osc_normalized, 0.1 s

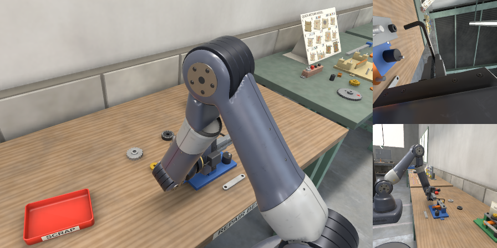R 415 -125 133, 7 -100 1, 14 2 99, 5. Base. Camera 14 365 641, 63 -51 -59, -60 -80 5

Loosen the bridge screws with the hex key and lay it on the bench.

[0.001, -0.002, -0.018, 0.000, 0.000, 0.000, 1.00, 0.000, 0.000, 0.000]
